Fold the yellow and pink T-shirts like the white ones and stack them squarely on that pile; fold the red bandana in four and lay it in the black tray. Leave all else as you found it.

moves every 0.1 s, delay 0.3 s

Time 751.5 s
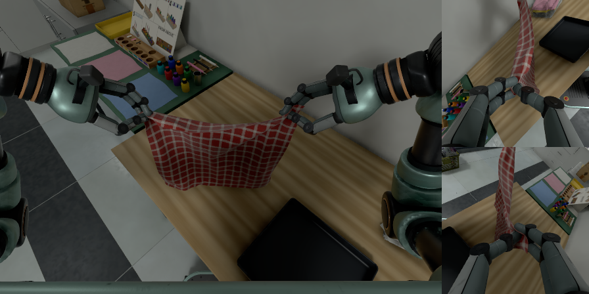C554 R532576321436571528500463593000t500501640i512506647m488504646e594606280 L458576321564571529501538407000t500504642i512496645m488495645e391602273 E500554

hold
hold
Ri500479489
hold
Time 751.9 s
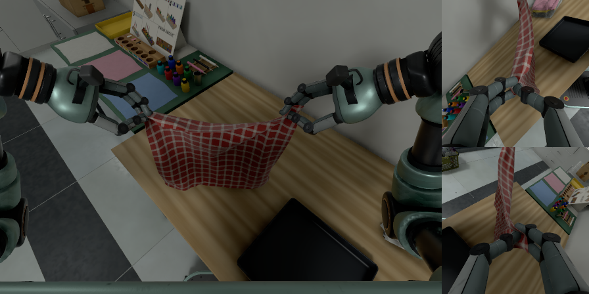C554 R532576321436571528500463593000t500501640i512506647m488504646e594606280 L458576320564571529501537407000t500504642i512496645m488495645e391602273 E500554

hold
hold
hold
hold
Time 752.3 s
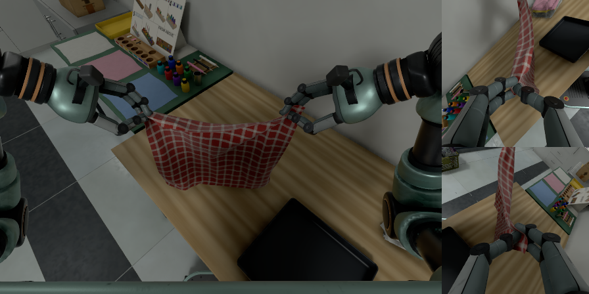C554 R532576321436571528500463593000t500501640i512506647m488504646e594606280 L458576320564571529501538407000t500504642i512496645m488495645e391602273 E500554

hold
hold
hold
hold
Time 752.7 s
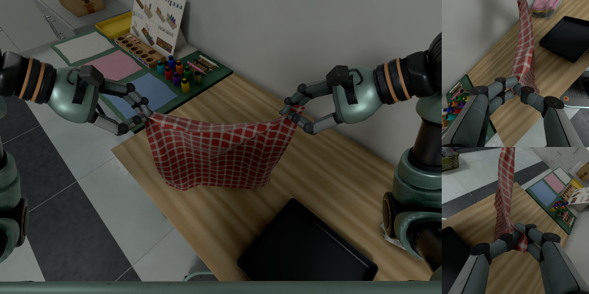C554 R532576321436571528500463593000t500501640i512506647m488504646e595606279 L458576320564571529501538407000t500504642i512496645m488495645e391602273 E500554

hold
R501505506501501501500 L499503506501498499500
R501511514502503502500 L499508513502496498500
R502514517502504502500t500516490 L499510517503496498500
R501513517502504503500 L500510518503496499500
R501513517502504502500 L500509517503496499500
R501513518502504501500 L500510517503496499500
